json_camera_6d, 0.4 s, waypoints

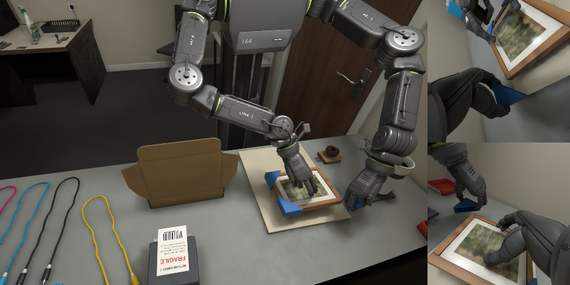R 288 123 667, 41 62 67, 19 66 -73, 61, tips 13 2 105, 20 76 106, 5 76 106, -8 34 56, -18 33 50. L 428 177 632, 31 80 51, 88 -45 18, 33, tips 12 -15 104, 21 -61 104, 5 -62 105, -9 -35 47, -18 -35 43. Base. Camera 650, 0 -73 -68
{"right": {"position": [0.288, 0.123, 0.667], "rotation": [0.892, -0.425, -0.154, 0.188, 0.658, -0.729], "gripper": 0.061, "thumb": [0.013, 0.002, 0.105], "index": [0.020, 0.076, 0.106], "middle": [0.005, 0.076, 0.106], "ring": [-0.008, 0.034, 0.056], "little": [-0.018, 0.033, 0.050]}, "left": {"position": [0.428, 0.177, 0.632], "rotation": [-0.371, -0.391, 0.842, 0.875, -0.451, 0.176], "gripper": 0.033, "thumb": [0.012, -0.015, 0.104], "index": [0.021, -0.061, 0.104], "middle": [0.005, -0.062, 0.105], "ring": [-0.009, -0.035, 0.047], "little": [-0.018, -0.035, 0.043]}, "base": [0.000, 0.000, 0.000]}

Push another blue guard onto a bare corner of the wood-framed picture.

{"right": {"position": [0.287, 0.129, 0.673], "rotation": [0.892, -0.425, -0.153, 0.188, 0.658, -0.729], "gripper": 0.061, "thumb": [0.013, 0.002, 0.105], "index": [0.020, 0.076, 0.106], "middle": [0.005, 0.076, 0.106], "ring": [-0.009, 0.034, 0.056], "little": [-0.018, 0.033, 0.050]}, "left": {"position": [0.422, 0.179, 0.638], "rotation": [-0.351, -0.352, 0.868, 0.850, -0.508, 0.138], "gripper": 0.018, "thumb": [0.013, -0.023, 0.103], "index": [0.019, -0.056, 0.104], "middle": [0.005, -0.059, 0.104], "ring": [-0.009, -0.036, 0.047], "little": [-0.018, -0.036, 0.042]}, "base": [0.000, 0.000, 0.000]}
